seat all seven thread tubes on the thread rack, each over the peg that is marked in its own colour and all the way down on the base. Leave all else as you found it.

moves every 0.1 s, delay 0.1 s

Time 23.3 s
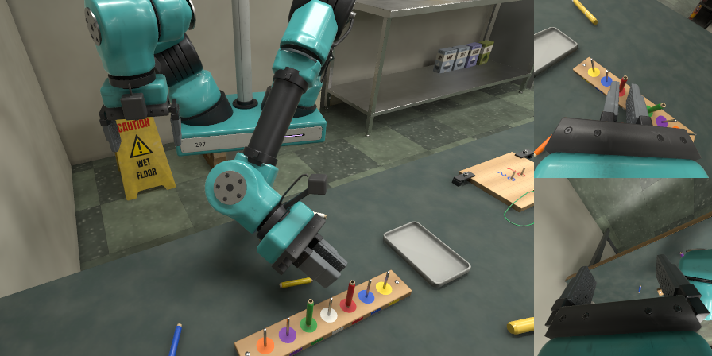C536 R445581388500600501599500516094 L523608336574546450445497416015

L491498506503493518500
L491498506503493518500
L491498506504493517513
L492497505504494517500
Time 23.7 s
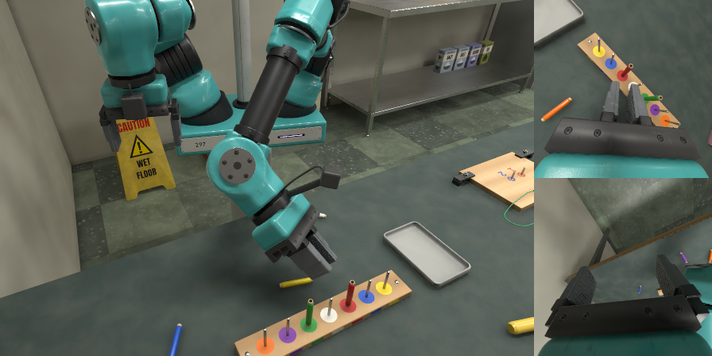C536 R445581388500600501599500516094 L519608338563567461456489411015

L492497505503494517500
L493499505503493517500
L494498504503493518500
L495498504503494518500
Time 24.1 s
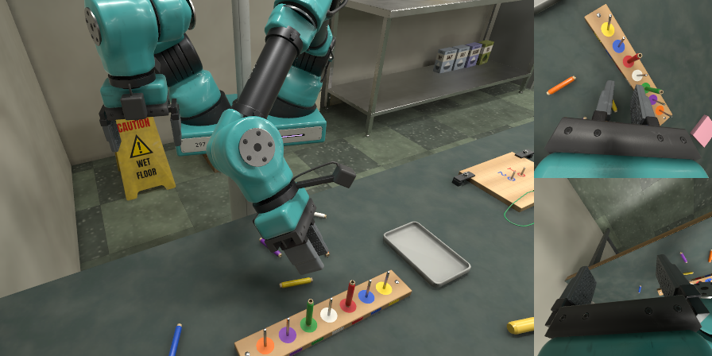C536 R444581388500600501599500516094 L516607341547583471469484406028

L495499503503494517500
L495501503504493517500
L495500503504493518500
L496500503503494518500
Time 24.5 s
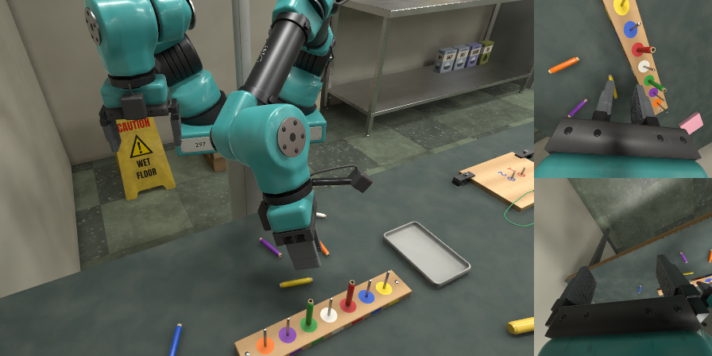C536 R445581388500600501599500516094 L513607342523596481485484402028

L497501502503494517500
L497503502504493517500
L497504502504493518500
L498505502503494517500
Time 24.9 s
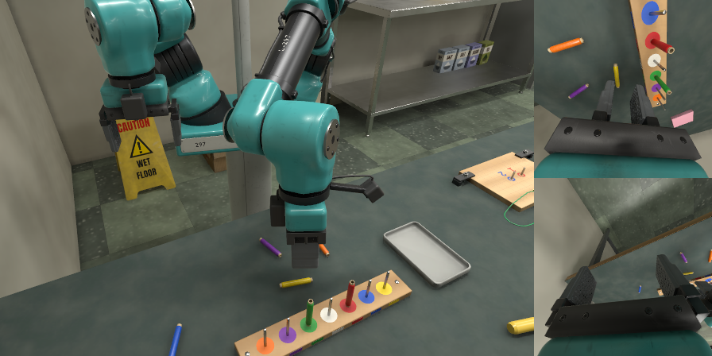C536 R445581388500600501599500516094 L512608343501599487498487401028

L499506501503494517500
L499507501503493518500
L499508501503494517500
L500508501503495515500
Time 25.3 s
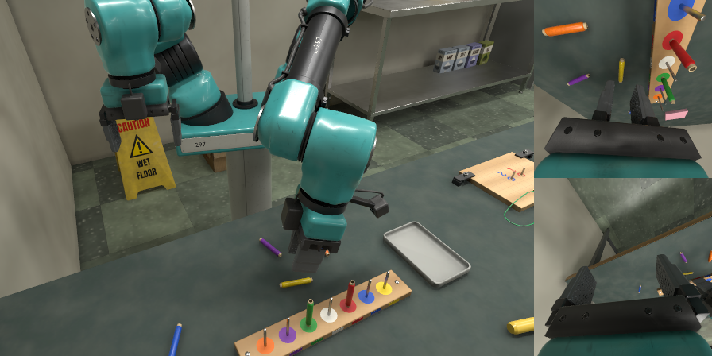C536 R444581388500600501599500516094 L511611344477597491510494401028

L500507501503496512500
L500504500502497508500
L500503500501498504500
hold
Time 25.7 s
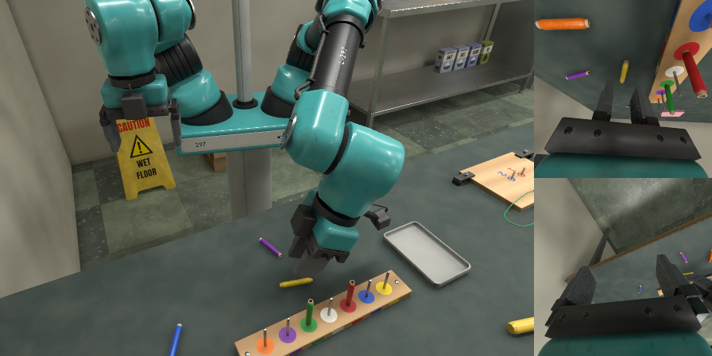C536 R445581388500600501599500516094 L511613344462592494516500401028

hold
hold
L503510501500498500500
L505519502500497501500
L504520501
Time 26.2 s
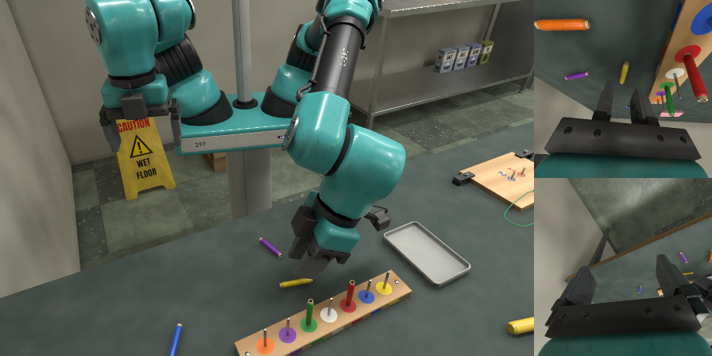C536 R445581388500600501599500516094 L512616345462592493518500402028

L501513500
L500509500
L500506500
L500503500
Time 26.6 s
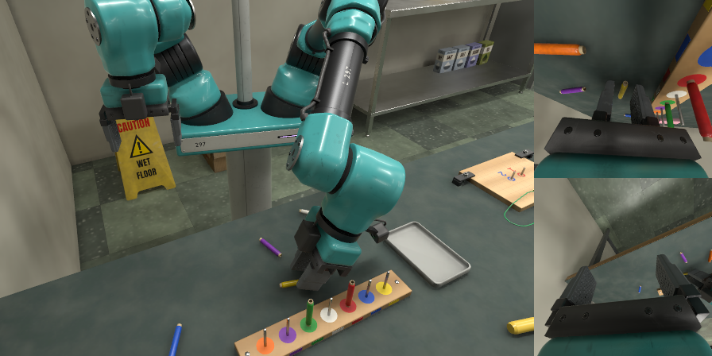C536 R445581388500600501599500516094 L513622345461592493519500402028

hold
L500500500500500500472
hold
hold
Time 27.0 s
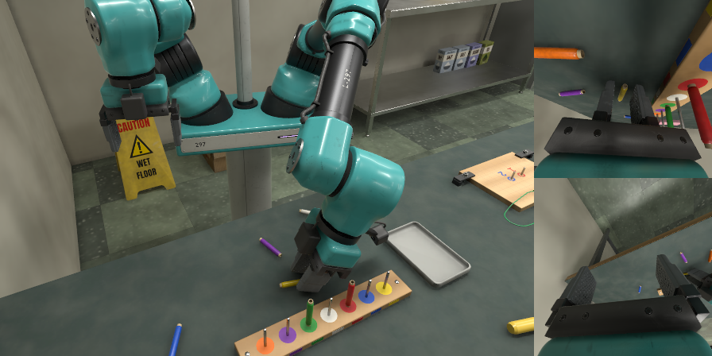C536 R445581388500600501599500516094 L513622345461592493519500402018

hold
hold
hold
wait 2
L500494500
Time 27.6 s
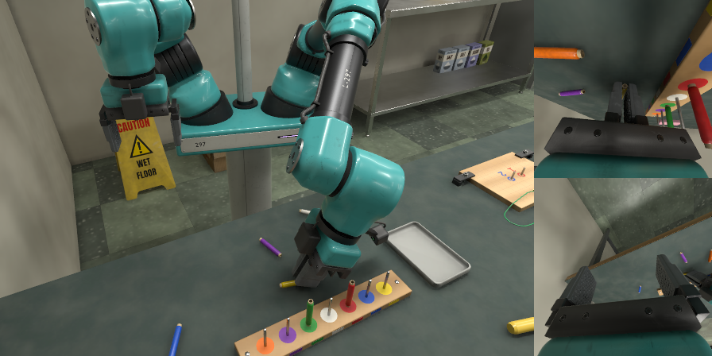C536 R445581388500600501599500516094 L513622345461592493519500402008

L500488500500500498500
L501482500498503492500
L502479500497506486500
L503477500497506483500
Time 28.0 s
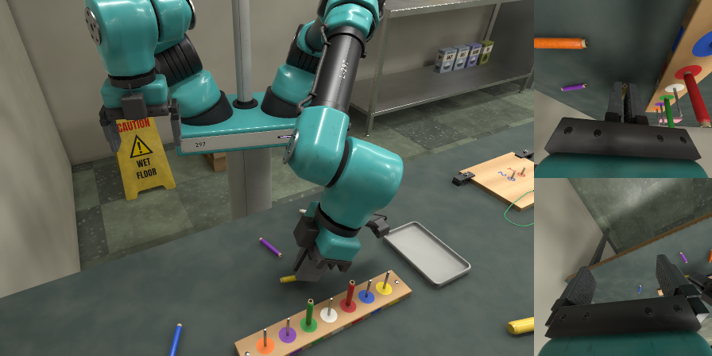C536 R445581388500600501599500516094 L513618345466594492517498402008

L504480501498506482500
L507481501497507482500
L508482500497507483500
L510483501497507483500
